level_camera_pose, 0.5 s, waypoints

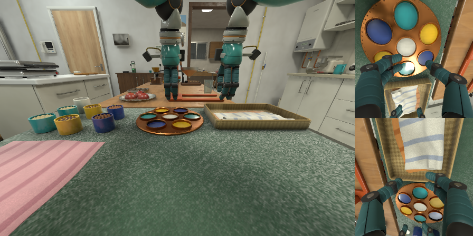R 160 72 427, 1 98 22, 1 22 -98, 46, tips 0 -32 145, 12 31 147, -12 32 147. L -19 74 432, 1 98 21, 0 -21 98, 47, tips 0 32 145, 12 -31 146, -12 -31 146. Base. Head 0 22. Camera 179, 0 38 93, 100 0 0
R540518357501598522501522402046t500500500i500500500m500500500 L495519358501598521500479598047t500500500i500500500m500500500 B500500500 E500500

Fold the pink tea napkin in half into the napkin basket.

L495519358501598521500479598046 B500574500 E501499
